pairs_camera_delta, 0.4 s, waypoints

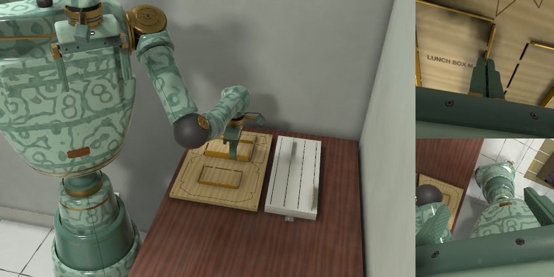R -225 -120 918, 0 81 59, -93 22 -30, 110. L 84 48 1508, 1 81 59, -23 58 -78, 1. Base. Camera 961, 0 -80 -59

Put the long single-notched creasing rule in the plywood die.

R: position x=+0 y=+0 z=+0 rotation rx=-0.1 ry=+0.1 rz=-0.1 | L: position x=-1 y=+7 z=+5 rotation rx=+0.0 ry=+0.1 rz=-0.1 grip=-1 | base forward=+0 left=+0 turn_left=+0.0
